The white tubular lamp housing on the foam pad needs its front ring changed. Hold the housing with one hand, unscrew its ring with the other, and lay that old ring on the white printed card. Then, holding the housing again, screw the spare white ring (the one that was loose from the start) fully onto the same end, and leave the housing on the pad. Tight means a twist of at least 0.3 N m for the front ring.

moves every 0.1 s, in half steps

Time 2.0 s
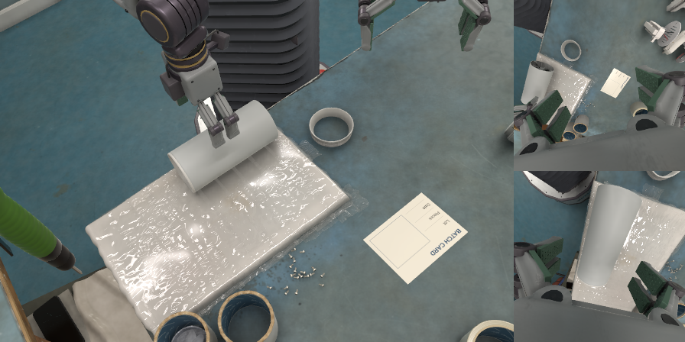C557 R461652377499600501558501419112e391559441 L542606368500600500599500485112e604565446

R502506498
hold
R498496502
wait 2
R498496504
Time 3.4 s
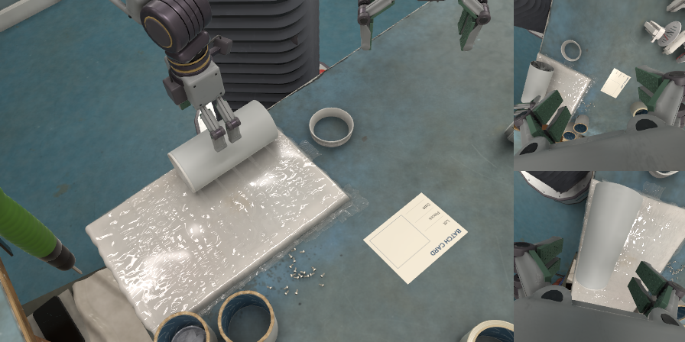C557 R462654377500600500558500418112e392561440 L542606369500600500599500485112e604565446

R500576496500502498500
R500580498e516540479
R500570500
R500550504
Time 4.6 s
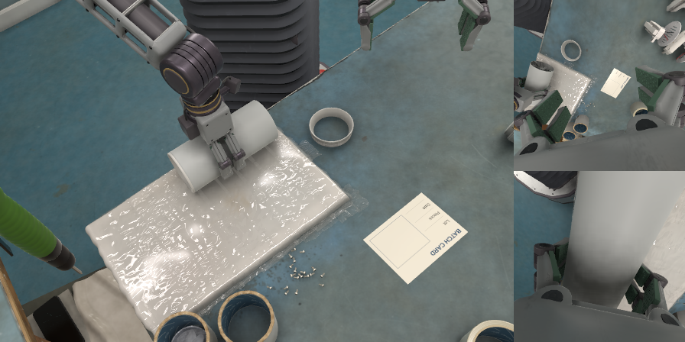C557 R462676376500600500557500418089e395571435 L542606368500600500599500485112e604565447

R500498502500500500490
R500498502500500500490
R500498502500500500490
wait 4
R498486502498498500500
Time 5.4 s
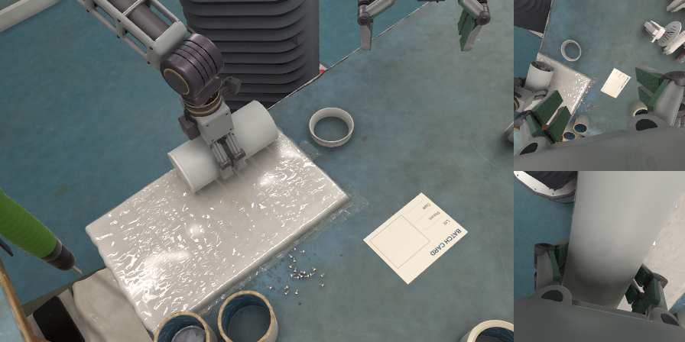C557 R462676376500600501557501418089e395571435 L542606368500600500599500485112e604565446

R498474502494496500500
R498460500486490499500
R498454500478482498500
R496454498472476498500
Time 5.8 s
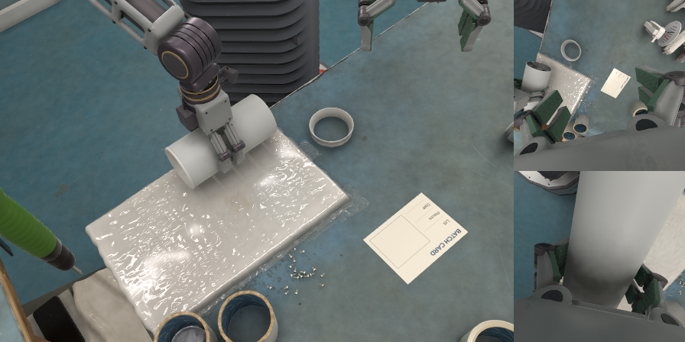C557 R462670375500600491563493423089e393565438 L542606368500600500599500485112e604565447

R496462496468472498500 L498496504500502500500
R496468494466470498500e471478520 L492498503500510500500
R498472496466468498500e467486520 L482500503500522500500
R498470496464468497500e463492519 L464502501500542500500
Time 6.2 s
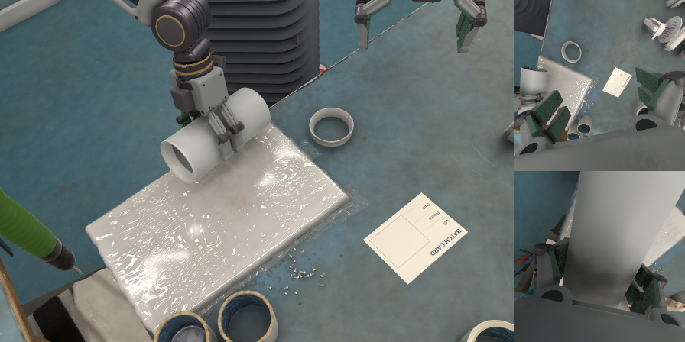C557 R462664374506594467578475442089e387559443 L540607369500600500598500478112e603565446

R498472498464470499500e455504517 L450504502498560500500
R498470496464470497500e451514515 L442504504498572500500
R500474496466470498500e447530510 L442504504500576500500
R500474496464468497500e447530512 L440506504500578500500
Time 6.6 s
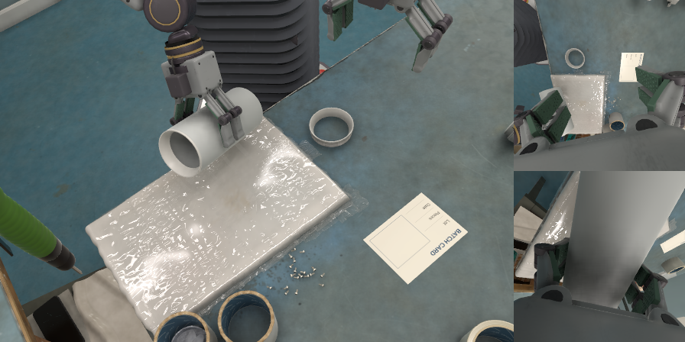C557 R462659372516583446587463468089e377560447 L529608369500600500576500435112e598564441

R500474496464468499500e455526513 L440506502500578500500
R500474498464468497500 L440506504500578502500
R502476500464468497500e445550514 L440506504500578502500
R504478500464468497500e433580515 L440506504500578502500
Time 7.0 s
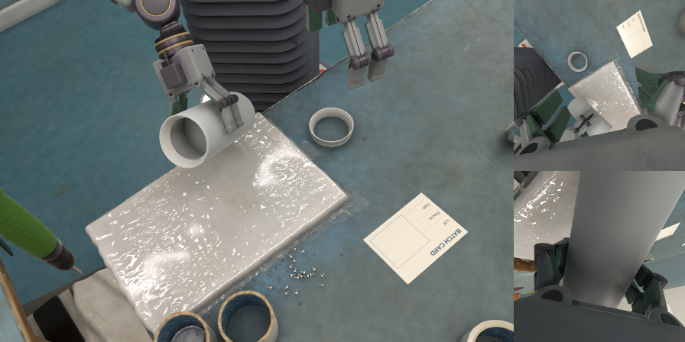C557 R462655371528568433591458495089e365567450 L519610369500600500536500407112e592565435

R504480498464470497500e433594517 L442504502500576500500
R500484498472476498500e449584516 L454504503498560500500
R500486500480482499500e467558514 L468502504498542502500
R502488500484486499500e475550512 L478500504500532502500
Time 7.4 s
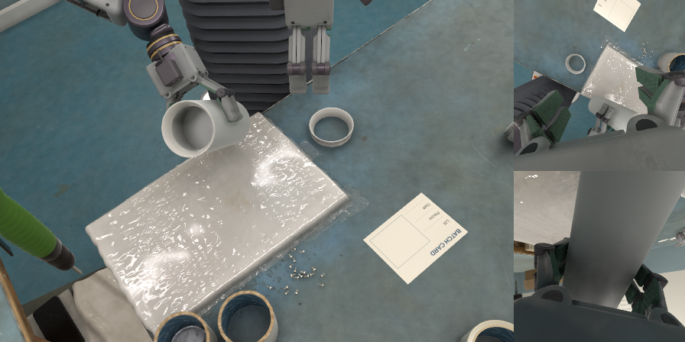C557 R462652370543551425589460523089e354583454 L507612369500600500485500401112e586565431

R508490501484486497500e475566512 L478500504500532500500
R506490500484486497500e469586520 L476500502500532500500
R504490500486488497500e474594522 L478500500500528500500e485504489
R500492502488490499500e478592525 L480502503500524500500e483502489
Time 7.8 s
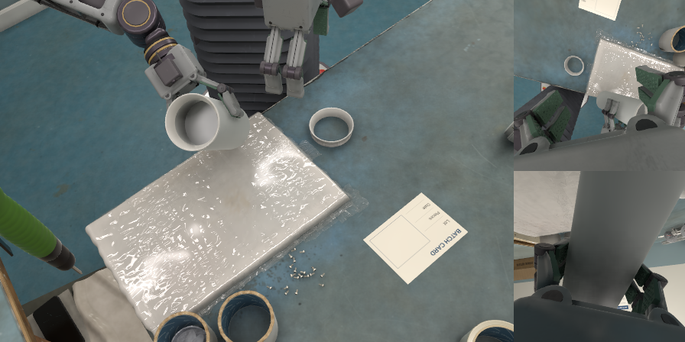C557 R463651370550543425586462535089e348599458 L503612369500600501463500407112e583566429

R502488502488490499500e486584523 L482498503498522500500e485498491
R502492502488490499500e490578523 L484500505500524500500e485502491
R504492502488490497500e494568522 L484500503500524500500
R500492500488492497500e496560522 L482500503500524500500
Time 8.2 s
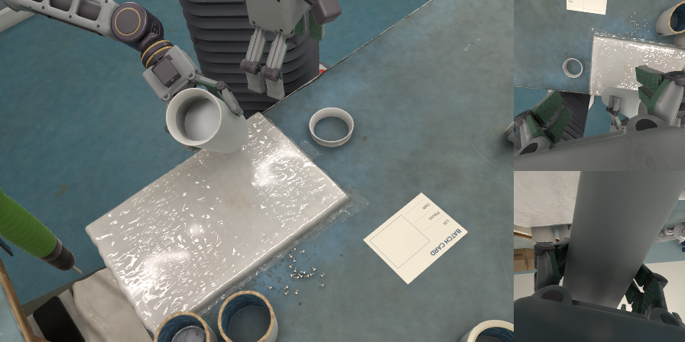C557 R462650369555537425583466544089e345615463 L499613369500600500448500415112e580565427

R502492500486488497500e500560522 L478500502500528502500
R502492500480484499500e500560526 L472500502500538502500
R502492500478482498500e502556526 L466502502500544500500
R500494500474482498500e502548524 L460504503498552500500
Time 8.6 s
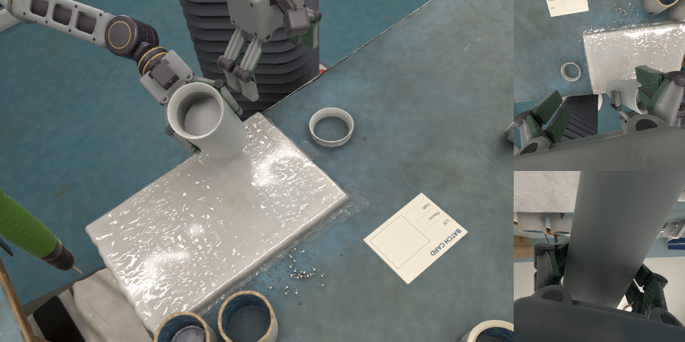C557 R462650369563527427578472556089e345627469 L493613369500600501428500431112e576566425

R500494500470476498500 L452506505500564500500
R500500498466472498500 L446506504500574502500
R500502498464470497500 L442504502500578502500e450510476
R502510500466472498500 L440508502498578500500e447506480
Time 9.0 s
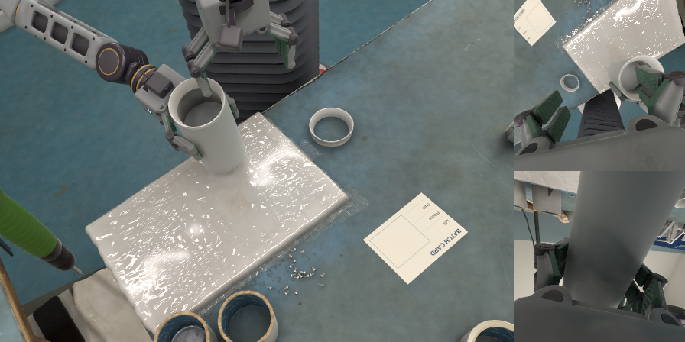C557 R462651368576511436565487575089e345632472 L482615369500600501403500475112e568568420

R500514500470478498500e511502487 L438510504498578500500e443512480
R500516500480484499500 L436518504500576502500e441520478
R500512500488492499500 L432524503500572502500e435522477
R504508502 L434528503498562502500e441522482
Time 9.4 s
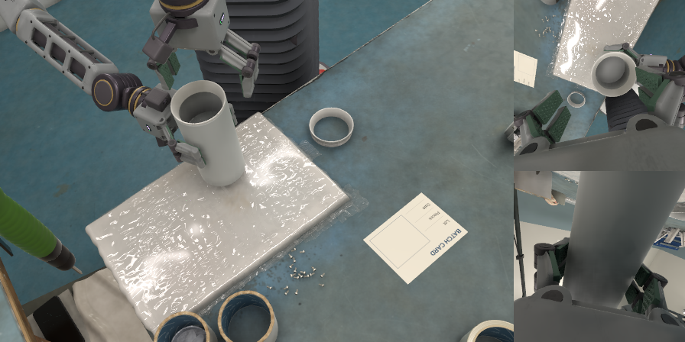C557 R462654368584500445555499584089e347633470 L468619369500600501404500529112e556571416

L450520504498546502500e453516487
L470512504498528502500
hold
L500500502500502500500
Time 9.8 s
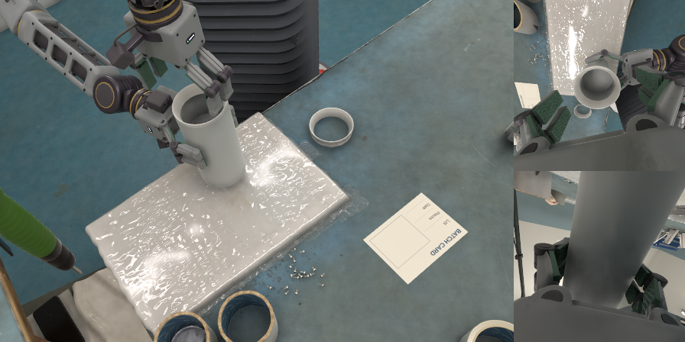C557 R462655368584500445555499584089e347634470 L460623369500600500414500551112e550573415

L504498502500500500500
L502498502
hold
hold
R504496502 L504494504
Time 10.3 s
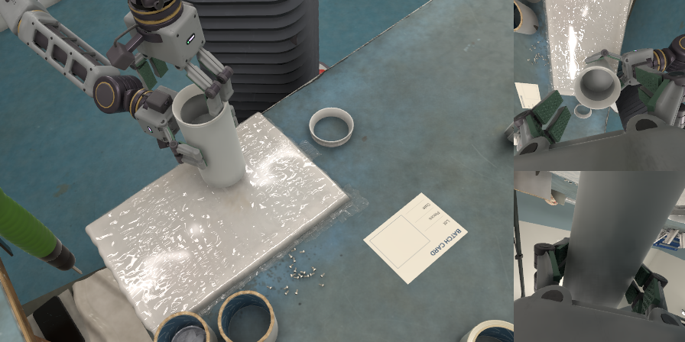C557 R462655368584500445555499584089e347634470 L460623369500600500414500551112e550573415

L504492504
hold
hold
hold
hold
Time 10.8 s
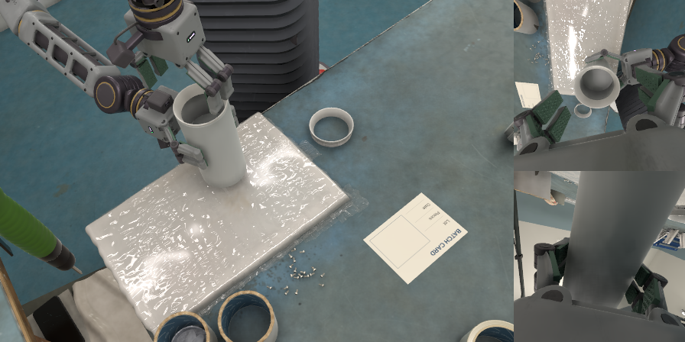C557 R463656368584500445555499584089e347634470 L460622369500600500414500551112e550573415

R502498502498500502500e503492490
R502502502e503492490
R502504502e503492490
R502504502
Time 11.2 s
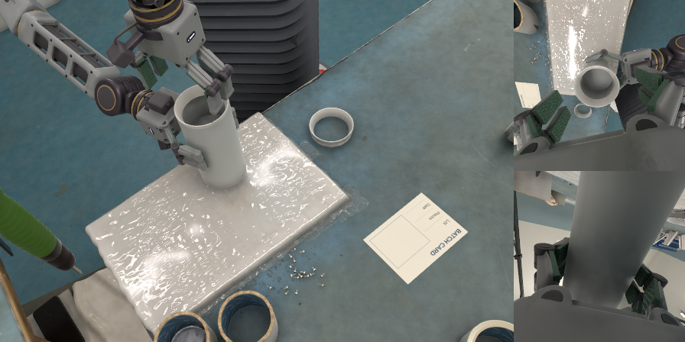C557 R463657368584500445555500584089e347633470 L460622369500600500414500551112e550573415

R502502502
R502502502
R502502502e505494490
R502504502e503492490
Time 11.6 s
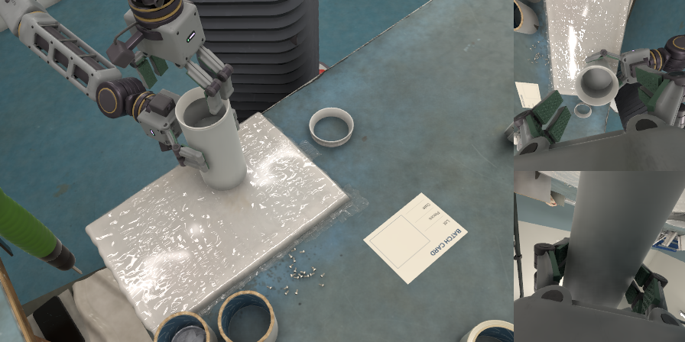C557 R463658368584500445555500584089e347632469 L460622369500600500414500551112e550573415

R500504502
R500504502
R500504502
R502506502500500500500
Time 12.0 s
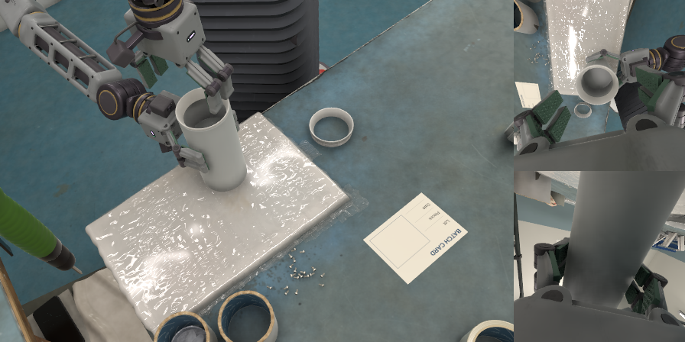C557 R463659368584500445555501584089e347632469 L461622369500600500414500551112e550573415

R502496502
hold
hold
hold
hold
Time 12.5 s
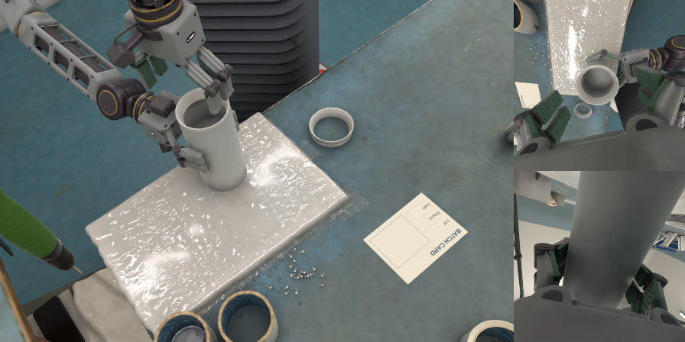C557 R463659368584500445555500584089e347632469 L460622369500600500414500551112e550573415

hold
L506504502500508500500
L508510505500518500495
L512520507500528500500
